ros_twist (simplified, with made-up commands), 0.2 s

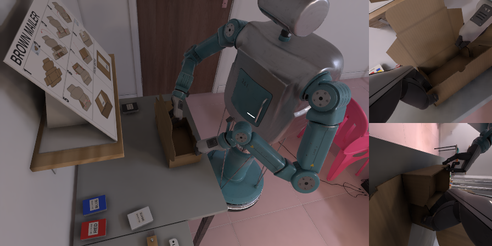R 467 -149 52, 69 -13 -72, 11 99 -7, 0, tips 20 38 125, 17 50 124, 7 45 63. L 399 62 51, 0 -25 -97, -97 23 -6, 0, tips 17 -40 123, 18 -54 124, 7 -45 63. Base. Camera 776 473 822, -38 -56 -73, -87 48 9

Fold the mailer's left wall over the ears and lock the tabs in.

right_twist: {linear: {x: 0.000, y: 0.000, z: 0.000}, angular: {x: 0.00, y: 0.00, z: 0.00}}
right_gripper: {position: 0.000}
right_thumb: {thumb_x: 0.000, thumb_y: 0.000, thumb_z: 0.000}
right_index: {index_x: 0.000, index_y: 0.000, index_z: 0.000}
right_middle: {middle_x: 0.000, middle_y: 0.000, middle_z: 0.000}
left_twist: {linear: {x: 0.006, y: 0.010, z: -0.005}, angular: {x: 0.43, y: -0.08, z: -0.03}}
left_gripper: {position: 0.000}
left_thumb: {thumb_x: 0.000, thumb_y: 0.000, thumb_z: 0.000}
left_index: {index_x: 0.000, index_y: 0.000, index_z: 0.000}
left_middle: {middle_x: 0.000, middle_y: 0.000, middle_z: 0.000}
cmd_vel: {linear: {x: 0.000, y: 0.000}, angular: {z: 0.00}}
